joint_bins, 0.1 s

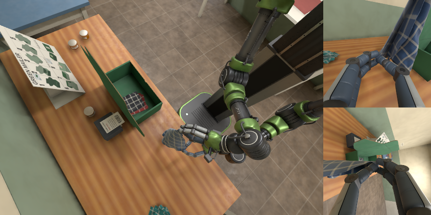R joints -41 26 94 -37 -112 93, 578 -41 361, 47 -83 -31, -5 -37 93, 0, tips 0 -6 146, 12 6 147, -12 3 148. L joints -4 -7 91 83 -63 6, 573 41 180, 88 -43 -21, -44 -90 0, 0, tips 0 6 147, 12 -4 147, -12 -4 148. Torso joints 717. Base. Camera 765 -52 934, -28 -19 -94, -79 60 12

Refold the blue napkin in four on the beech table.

128 128 128 128 128 128 0 128 128 128 128 128 128 128 128 128 128 128 128 128 128 128 0 128 128 128 128 128 128 128 128 128 128 128 128 128
